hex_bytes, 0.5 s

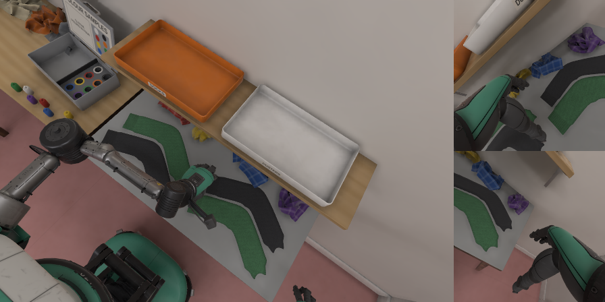R 263 783 -137, 0 100 0, 59 0 81, 96, tips 15 -12 123, 21 106 124, 4 106 125, -13 107 122, -28 104 102. L 9 752 192, 0 100 0, -58 0 -81, 96, tips 15 12 123, 21 -106 124, 4 -106 125, -13 -107 122, -28 -104 102. Base. Camera 978, 10 91 40, 99 -11 0

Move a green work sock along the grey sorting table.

80080080080080080000080080080080080080080080080080080080080080080065F7E78737FF7FC8BD12780079180D80087080E80087A80080087B80080185782E800800800
